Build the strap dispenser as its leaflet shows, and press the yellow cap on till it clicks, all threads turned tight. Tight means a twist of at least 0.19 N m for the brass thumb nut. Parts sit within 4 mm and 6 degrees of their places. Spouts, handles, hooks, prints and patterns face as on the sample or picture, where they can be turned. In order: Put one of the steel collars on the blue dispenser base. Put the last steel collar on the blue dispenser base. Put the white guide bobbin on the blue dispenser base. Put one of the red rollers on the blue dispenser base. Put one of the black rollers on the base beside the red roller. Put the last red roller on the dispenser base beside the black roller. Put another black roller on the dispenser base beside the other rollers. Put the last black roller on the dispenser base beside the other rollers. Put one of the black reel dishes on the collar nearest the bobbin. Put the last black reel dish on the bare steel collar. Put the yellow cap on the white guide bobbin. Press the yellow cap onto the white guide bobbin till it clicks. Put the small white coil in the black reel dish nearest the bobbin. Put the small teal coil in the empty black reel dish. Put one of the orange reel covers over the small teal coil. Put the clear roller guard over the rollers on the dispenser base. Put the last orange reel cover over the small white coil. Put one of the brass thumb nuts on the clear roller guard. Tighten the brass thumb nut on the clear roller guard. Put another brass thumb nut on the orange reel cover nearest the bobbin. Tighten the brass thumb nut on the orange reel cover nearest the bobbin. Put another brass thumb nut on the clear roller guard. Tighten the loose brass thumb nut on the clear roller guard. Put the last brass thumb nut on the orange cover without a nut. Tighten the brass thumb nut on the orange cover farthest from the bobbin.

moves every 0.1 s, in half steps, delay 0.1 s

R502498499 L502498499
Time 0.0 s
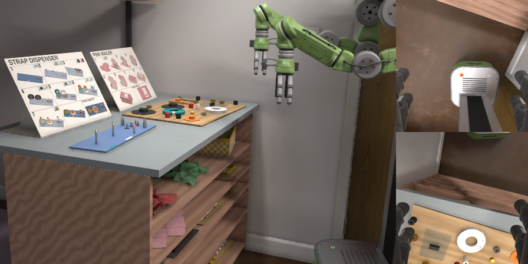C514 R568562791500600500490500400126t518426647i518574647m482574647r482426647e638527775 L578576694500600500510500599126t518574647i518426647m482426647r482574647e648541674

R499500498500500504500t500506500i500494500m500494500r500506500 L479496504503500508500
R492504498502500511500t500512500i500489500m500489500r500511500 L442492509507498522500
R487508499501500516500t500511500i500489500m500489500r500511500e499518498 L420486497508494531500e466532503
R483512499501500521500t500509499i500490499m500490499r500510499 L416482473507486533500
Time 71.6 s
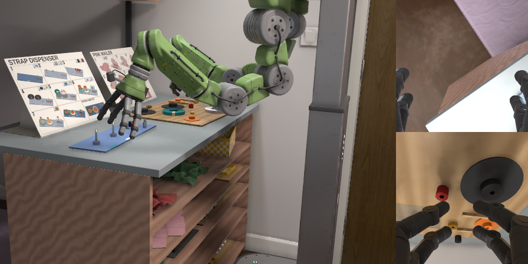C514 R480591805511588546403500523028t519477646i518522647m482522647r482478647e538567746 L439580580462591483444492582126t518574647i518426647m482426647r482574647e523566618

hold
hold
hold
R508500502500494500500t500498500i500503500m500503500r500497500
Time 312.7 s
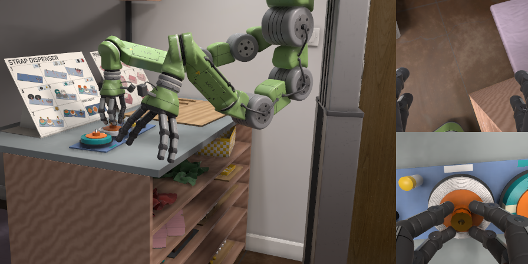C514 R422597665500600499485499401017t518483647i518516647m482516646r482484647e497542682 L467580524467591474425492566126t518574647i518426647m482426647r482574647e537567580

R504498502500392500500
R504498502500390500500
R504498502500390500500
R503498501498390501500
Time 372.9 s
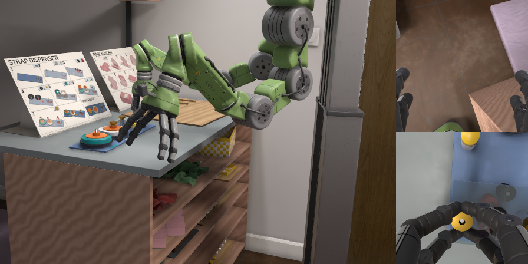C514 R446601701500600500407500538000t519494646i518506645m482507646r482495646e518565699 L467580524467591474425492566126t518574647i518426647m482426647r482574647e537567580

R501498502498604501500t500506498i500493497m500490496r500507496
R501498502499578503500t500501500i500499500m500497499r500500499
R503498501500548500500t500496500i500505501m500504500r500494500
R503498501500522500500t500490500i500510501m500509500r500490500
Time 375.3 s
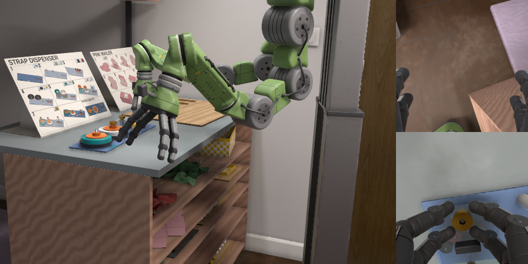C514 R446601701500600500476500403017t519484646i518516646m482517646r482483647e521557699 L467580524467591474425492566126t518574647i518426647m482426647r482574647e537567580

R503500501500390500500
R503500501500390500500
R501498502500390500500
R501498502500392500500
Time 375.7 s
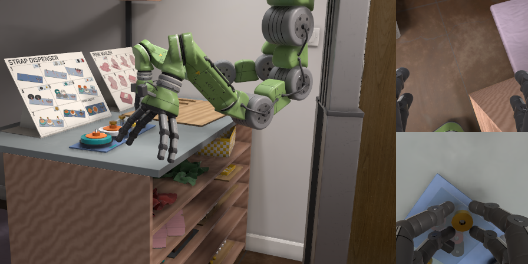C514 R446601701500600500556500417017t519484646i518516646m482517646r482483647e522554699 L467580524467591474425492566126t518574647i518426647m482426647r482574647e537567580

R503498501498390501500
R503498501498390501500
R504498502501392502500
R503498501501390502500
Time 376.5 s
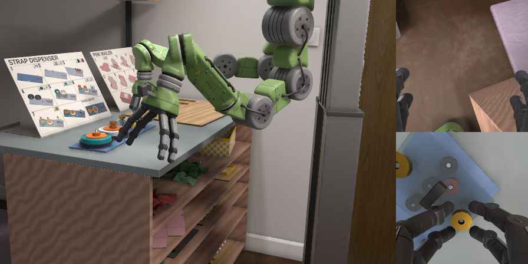C514 R446601701500600500577500564016t519484646i518516646m482517646r482483647e523546699 L467580524467591474425492566126t518574647i518426647m482426647r482574647e537567580

R503498501500398500500r500505500
R504498502500436500500t500504500i500495500m500496500r500505500
R504498502498486501500t500504500i500495500m500496500r500505500
R501500502498544501500t500504500i500495500m500496500r500505500
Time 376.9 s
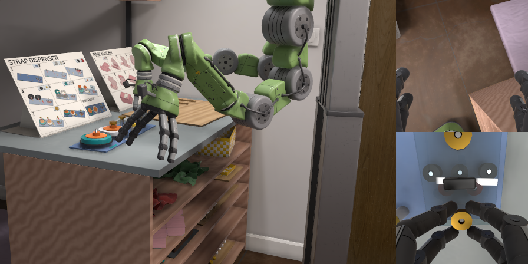C514 R446601701500600500528500596006t519489646i518511647m482513646r482489647e523544699 L467580524467591474425492566126t518574647i518426647m482426647r482574647e537567580

R501500502500588500500t500504500i500495500m500496500r500505500
R503500501500606500500t500499500i500495500m500496500r500505500
R503500501500610500500m500496500
R501500502500610500500t500501500i500498499m500499500r500502499e496510500
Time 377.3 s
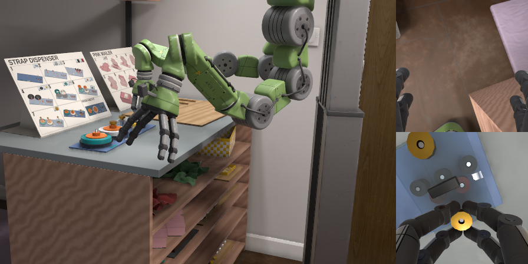C514 R446601701500600500580500560002t519490647i518508648m482509647r482493647e523548699 L467580524467591474425492566126t518574647i518426647m482426647r482574647e537567580

R501500502500610500500t500506498i500494497m500496498r500505497
R502500503500610500500t500509497i500489495m500491496r500510495
R502500503500610500500t500510496i500485493m500487494r500514493
R502498503500610500500
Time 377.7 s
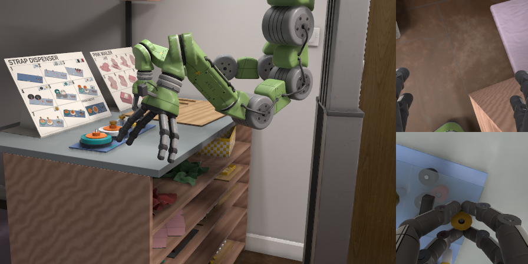C514 R446601701500600500598500481000t519493646i518506647m482508646r482495646e523552699 L467580524467591474425492566126t518574647i518426647m482426647r482574647e537567580

R502498503500610500500i500486493r500513494
R500498504500610500500
R502498503500610500500
R502498503500608500500
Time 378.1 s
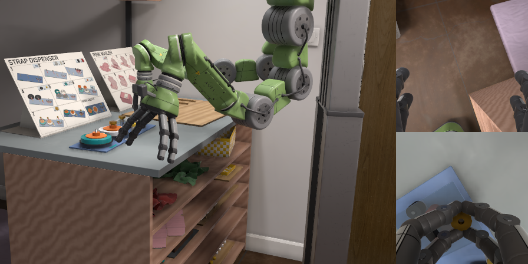C514 R446601700500600500551500414000t519494646i518506646m482507646r482496646e522556699 L467580524467591474425492566126t518574647i518426647m482426647r482574647e537567580

R502498503500610500500
R503498505500610500500
R505498504500610500500
R504498502500610500500
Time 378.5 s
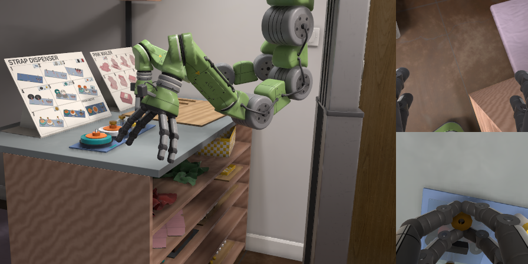C514 R446601701500600500472500404000t519494646i518506646m482507646r482496646e521560699 L466580524467591474425492566126t518574647i518426647m482426647r482574647e537567580

R504498502500610500500
R504498502500610500500e496508500
R504498502500610500500
R504498502500608500500e496502500
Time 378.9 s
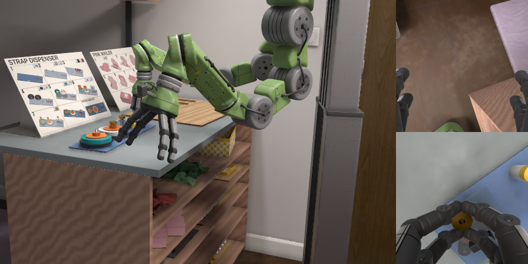C514 R446601701500600500410500457000t519494646i518506646m482507646r482496646e520562699 L467580524467591474425492566126t518574647i518426647m482426647r482574647e537567580

R504498502500610500500e500494500 Le498500501
R504498502500610500500
R504498502500610500500
R504498502500610500500
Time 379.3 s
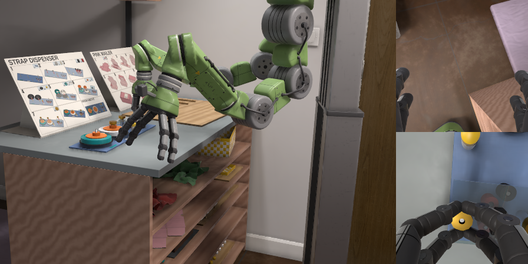C514 R446601701501600500407500538000t519494646i518506646m482507646r482496646e519563699 L467580524467591474425492566126t518574647i518426647m482426647r482574647e537567580

R504498502500604500500
R503498501500578500500t499503498i500492495m500493496r500507496
R503498501501548502500t499495500i500503499m500502499r500496499
R503498501501522502500t499491501i500510501m500509501r500489501
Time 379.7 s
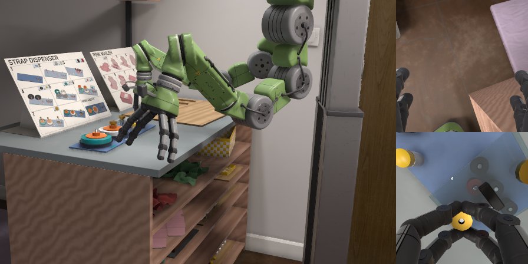C514 R446601701501600500451500587000t519493646i518506646m482507646r482495646e518565699 L467580524467591474425492566126t518574647i518426647m482426647r482574647e537567580

R503498501498506501500t500490501i500511501m500509501r500488501
Rt500492501i500510501r500489501
R504498502500500500500t500497500i500504500r500496500
Ri500501500
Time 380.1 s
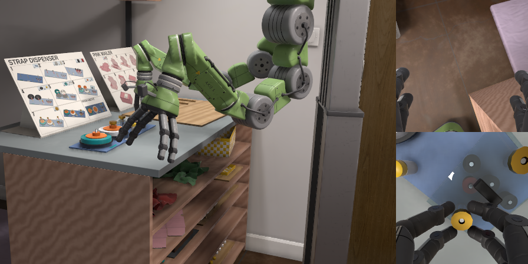C514 R446601701500600500456500590018t519482647i518517647m482516646r482483647e519566699 L467580524467591474425492566126t518574647i518426647m482426647r482574647e537567580

Rt500501500r500501500
R501498502500496500500
R500498500500484500500
R500496500500468500500
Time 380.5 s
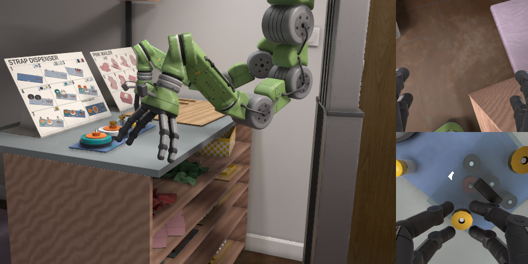C514 R446601701500600500454500589018t518483646i518517647m482517647r482483647e518565699 L467580524467591474425492566126t518574647i518426647m482426647r482574647e537567580

R503496501500436500500
R503498501500406500500
R503500501500394500500
R501498502500390500500
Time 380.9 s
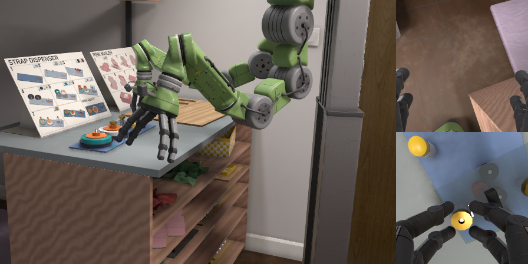C514 R446601701500600500414500552018t518483646i518517647m482517647r482483647e519563699 L467580524467591474425492566126t518574647i518426647m482426647r482574647e537567580

R504498502500390500500
R503498501500390500500
R503500501500390500500
R501498502500390500500
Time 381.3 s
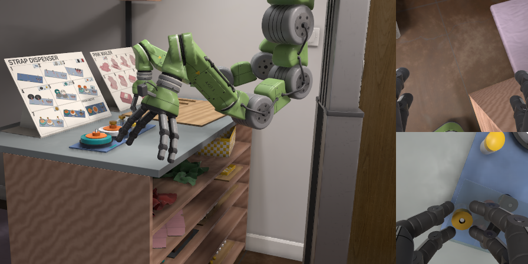C514 R446601701500600500404500471018t518483646i518517647m482517647r482483647e520561699 L467580524467591474425492566126t518574647i518426647m482426647r482574647e537567580

R502498503500392500500
R503498501500392500500
R503500501500390500500
R503498501500390500500
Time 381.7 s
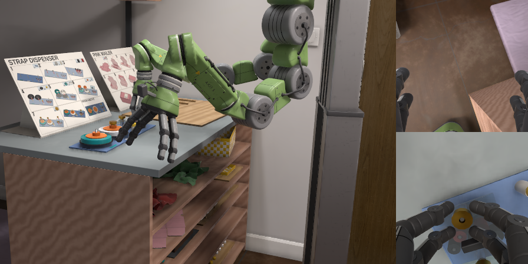C514 R446601701500600500457500410018t518483646i518517647m482517647r482483647e521558699 L467580524467591474425492566126t518574647i518426647m482426647r482574647e537567580

R501498502500390500500
R501498502500390500500
R503498501500390500500
R504498502500390500500
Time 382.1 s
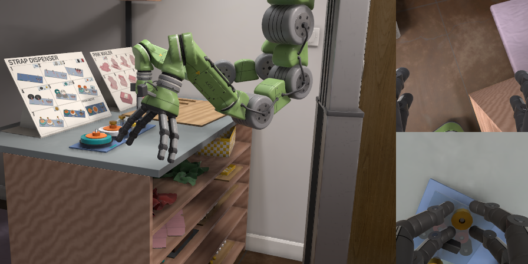C514 R446601701500600500538500408018t518483646i518517647m482517647r482483647e522554699 L467580524467591474425492566126t518574647i518426647m482426647r482574647e537567580

R503498501500392500500
R501500502500392500500
R501500502500390500500
R502498503500390500500
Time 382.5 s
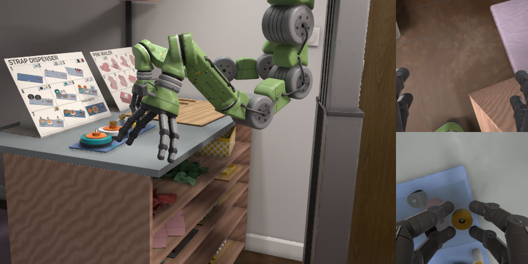C514 R446601701500600500594500466018t518483646i518517647m482517647r482483647e522550699 L467580524467591474425492566126t518574647i518426647m482426647r482574647e537567580

R503498501500390500500
R503498501500390500500
R503498501498390501500
R503498501498392501500t500503500i500497500m500497500r500503500
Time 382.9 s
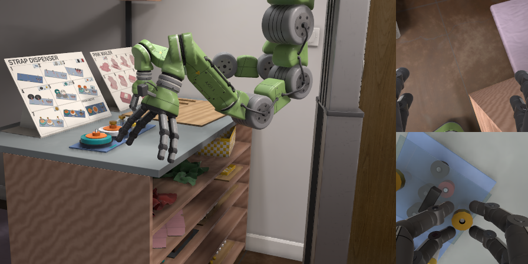C514 R446601701500600500588500547018t518483646i518517647m482517647r482483647e523546699 L467580524467591474425492566126t518574647i518426647m482426647r482574647e537567580

R501498502500390500500t500505500i500495500m500495500r500505500
R502500503500398500500t500505500i500495500r500505500
R503500501500438500500t500505500i500494500m500495500r500505500
R503498501499478503500t500505500i500494500m500495500r500505500
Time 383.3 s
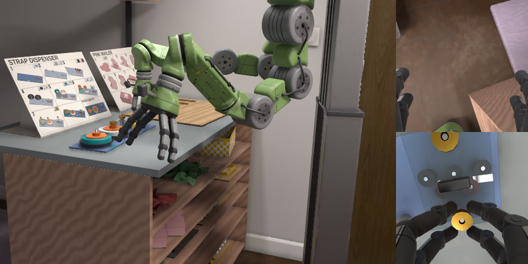C514 R446601701501600500532500595008t518488647i518512647m482512647r482488647e523543699 L467580524467591474425492566126t518574647i518426647m482426647r482574647e537567580

Rt500505500i500494500m500495500r500505500
R504498502500500500500t500505500i500494500m500494500r500505500
Rt500501499i500497499m500498499r500502499
R501500502t500505497i500491495m500491496r500509496
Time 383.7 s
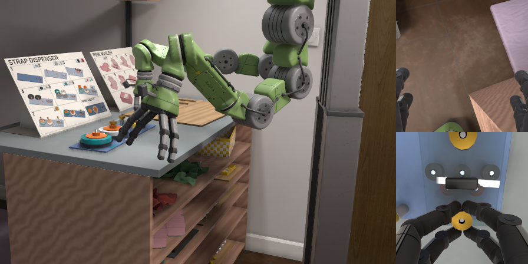C514 R446601701500600500527500596000t519493647i518508648m482508647r482492647e523543699 L467580524467591474425492566126t518574647i518426647m482426647r482574647e537567580

Rt500510495i500484491m500485492r500516492
R503498501500508500500t500511495i500483491m500484492r500516492
R501498502500544500500t500508496i500486493m500488494r500513493
R501498502500584500500
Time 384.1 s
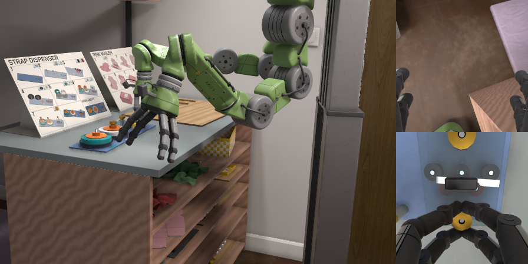C514 R446601701500600500534500594000t519497645i518504645m482504645r482495646e523544699 L467580524467591474425492566126t518574647i518426647m482426647r482574647e537567580

R503496501500602500500i500489495r500511495
R501496502500606500500t499507497i500488494m500488494r500513494
R500496500501604502500t499509496i500486493m500486493r500514493
R501496502501604502500t499510495i500484491m500484492r500516491
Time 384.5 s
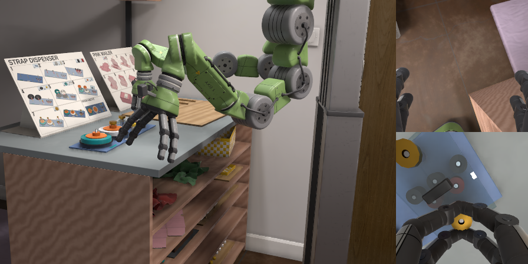C514 R446601701501600500589500545000t519497645i518502645m482504645r482497645e523549699 L467580524467591474425492566126t518574647i518426647m482426647r482574647e537567580

R501496502500606500500
R501496502500606500500t499510495
R501496502500604500500
R501496502500604500500
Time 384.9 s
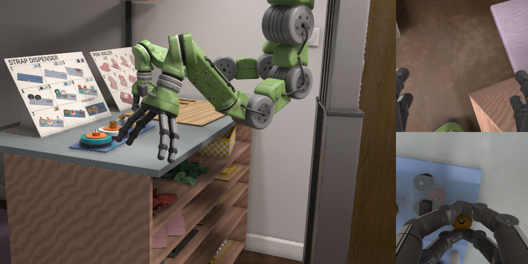C514 R446601701500600500595500467000t519497645i518503645m482503645r482498645e522553699 L467580524467591474425492566126t518574647i518426647m482426647r482574647e537567580

R501498502501606502500
R501498502501606502500
R501496502498604501500
R502498503498604501500
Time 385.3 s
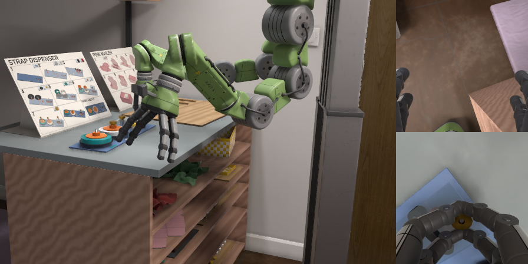C514 R446601700500600501543501409000t520497645i518503645m482503645r482498645e521557699 L467580524467591474425492566126t518574647i518426647m482426647r482574647e537567580

R502498503500606500500
R501498502500606500500
R501498502500604500500m500484491
R502498503500604500500
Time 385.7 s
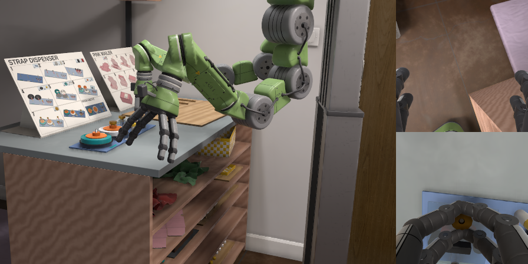C514 R446601701500600500465500406000t520497645i518503645m482503645r482498645e520560699 L467580524467591474425492566126t518574647i518426647m482426647r482574647e537567580

R502498503500606500500
R504498502500606500500
R504498502500604500500t499511494
R503498501498604501500t499510495i500486493m500485493r500512494
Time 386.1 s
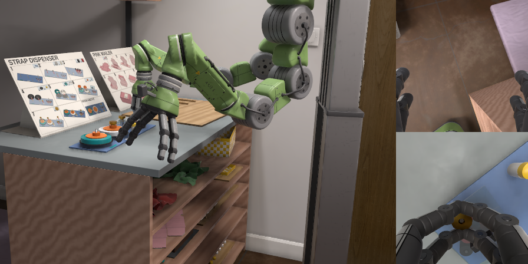C514 R446601701500600500408501460000t520495646i518502645m482505646r482498644e519563699 L467580524467591474425492566126t518574647i518426647m482426647r482574647e537567580

R503498501498606501500t499510495i500488494m500486493r500510495
R503498501500598500500t499512494i500487493m500483491r500512494
R503498501500560500500t499514493i500485492m500480490r500513493
R503498501500522500500t499515493i500485492m500478489r500513493
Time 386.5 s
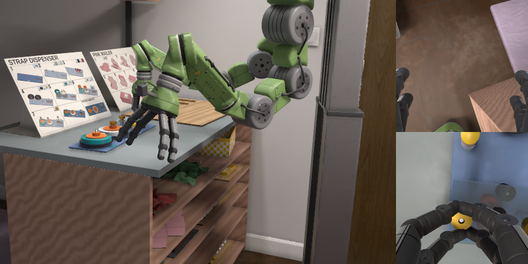C514 R446601701500600500405500530000t519492647i518502645m482509647r482500644e518566699 L467580524467591474425492566126t518574647i518426647m482426647r482574647e537567580

R503498501500500500500
hold
Ri500484491
hold
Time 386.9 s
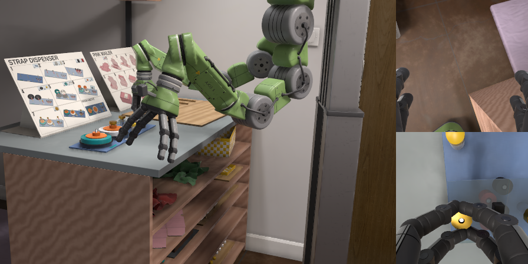C514 R446601701500600500405500532000t519492647i518502645m482509647r482501643e518565699 L467580524467591474425492566126t518574647i518426647m482426647r482574647e537567580

hold
R503500501500498500500
R503498501500484500500t499513494i500487493m500482491r500508496
R503498501500474500500t499504497i500499498m500493495r500498500
R503498501500480500500t499494500i500510501m500505499r500486503
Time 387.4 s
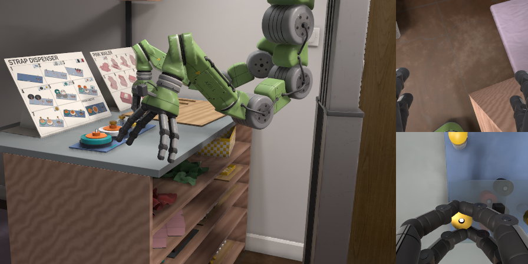C514 R446601701500600500403500524000t519492647i518503645m482508647r482500643e518565699 L467580524467591474425492566126t518574647i518426647m482426647r482574647e537567580

Rt499491500i500513501m500509500r500484503e506490501
Ri500513502m500511501r500482504
Ri500511502m500506501r500482504
Ri500504500
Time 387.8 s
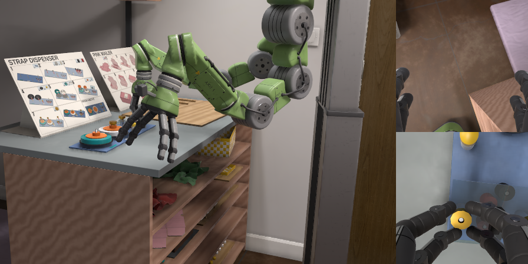C514 R446601701501600500402500518015t518484647i518515646m482516646r482485646e519564699 L467580524467591474425492566126t518574647i518426647m482426647r482574647e537567580

Ri500501500r500499500
Ri500498500r500503500
Rr500504500
Rr500503500
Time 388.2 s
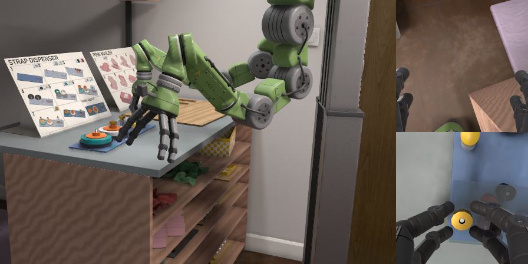C514 R446601701501600500402500518018t518483647i518517647m482517647r482481647e519564699 L467580524467591474425492566126t518574647i518426647m482426647r482574647e537567580

R502498503498500501500e501496502
R502498503499492503500
R501498502499456503500
R503498501500414500500
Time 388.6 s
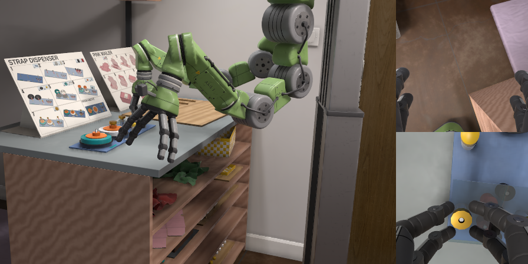C514 R446601701499600500401499512017t518483647i518516647m482517647r482483647e519564699 L467580524467591474425492566126t518574647i518426647m482426647r482574647e537567580

R504498502500396500500
R503500501500394500500
R501498502500392500500
R501498502500392500500
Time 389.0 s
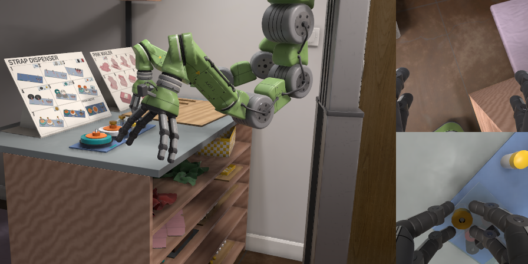C514 R446601701500600500421500439017t518483647i518516647m482517647r482484647e520561699 L467580524467591474425492566126t518574647i518426647m482426647r482574647e537567580

R503498501500392500500
R503500501500392500500
R503498501500394500500
R503498501500394500500
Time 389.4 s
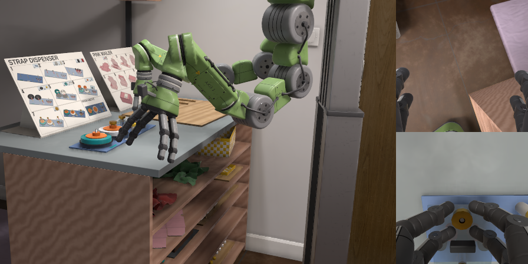C514 R446601701500600499491499400017t518483647i518516647m482517647r482484647e521557699 L467580524467591474425492566126t518574647i518426647m482426647r482574647e537567580

R502498503500392500500
R501498502500392500500
R503498501500392500500
R503500501500394500500
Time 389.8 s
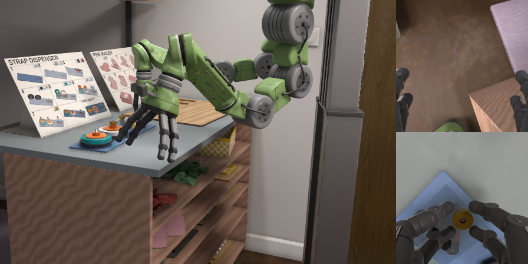C514 R446601701501600500567499426017t518483647i518516647m482517647r482484647e521554699 L467580524467591474425492566126t518574647i518426647m482426647r482574647e537567580

R503500501500394500500
R503498501500392500500t500498500i500503500m500502500r500497500
R501498502498392501500t500492500i500508500m500508500r500492500
R501498502498392501500t500492500i500508500r500492500
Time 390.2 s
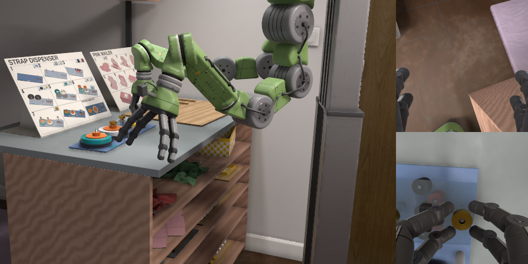C514 R446601701501600501600499498019t518482647i518518647m482518647r482482647e522550699 L467580524467591474425492566126t518574647i518426647m482426647r482574647e537567580

R504498502500392500500
R504498500500400500500
R510498494500440500500
R516498488501478502500
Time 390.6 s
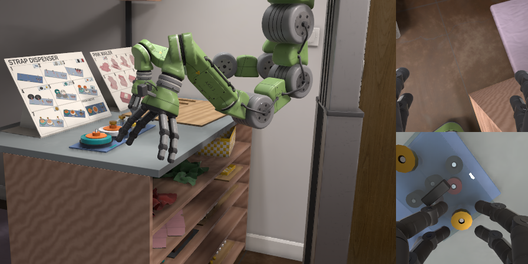C514 R446601700501600501575499567033t518475647i518524647m482525647r482475647e523547699 L467580524467591474425492566126t518574647i518426647m482426647r482574647e537567580

R517498487
R515500490
R508500495
hold
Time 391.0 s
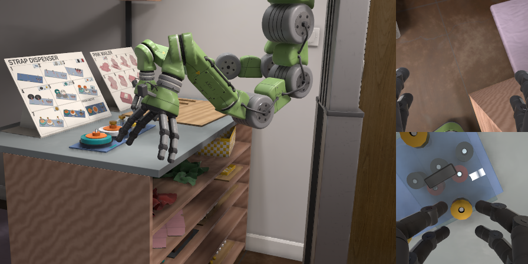C514 R449601698500600501572499570033t518475647i518525647m482525647r482475647e526549698 L467580524467591474425492566126t518574647i518426647m482426647r482574647e537567580

hold
hold
R502500503497502499500t500502500i500498500m500498500r500502500
Rt500506499i500491498m500491498r500509498
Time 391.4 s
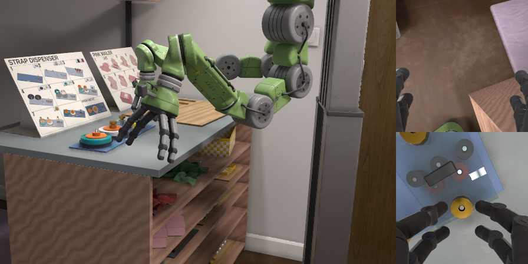C514 R449601697500600501572499569033t518475647i518525647m482525647r482475647e526549698 L467580524467591474425492566126t518574647i518426647m482426647r482574647e537567580

Rt500502500i500497500m500497500r500503500
Rt500505500i500495500m500495500r500505500
Rt500499500i500501500m500496500r500504500
Rm500495500r500505500
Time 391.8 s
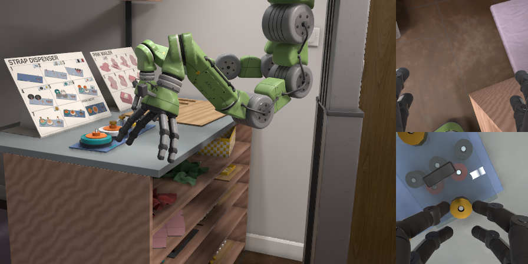C514 R449601698500600500572500569025t518479647i518520647m482519647r482481647e526548698 L467580524467591474425492566126t518574647i518426647m482426647r482574647e537567580

Rt500499500m500495500r500505500
Rm500496500r500505500
Rm500495500r500505500
R503498501m500495500r500505500
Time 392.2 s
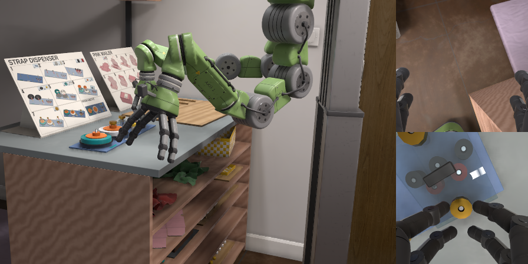C514 R449601698500600500572500569027t518478647i518521646m482514646r482487647e526549698 L467580524467591474425492566126t518574647i518426647m482426647r482574647e537567580

Rm500495500r500505500
Rm500495500r500505500
Rm500495500r500505500
Rt500504499i500495499m500495498r500505498
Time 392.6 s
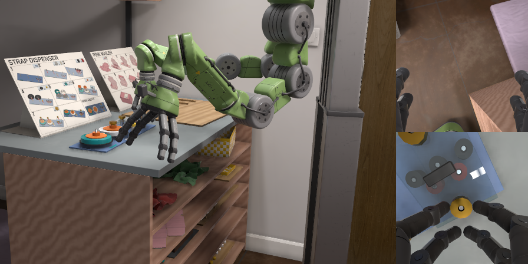C514 R449601698500600500572500569027t518478647i518521646m482508647r482493647e526549698 L467580524467591474425492566126t518574647i518426647m482426647r482574647e537567580

Rt500517494i500477491m500478488r500522488
Rt500529486i500462479m500464474r500536474
Rt500532482i500457472m500460467r500541467
Rt500531483i500458473m500460468r500540468
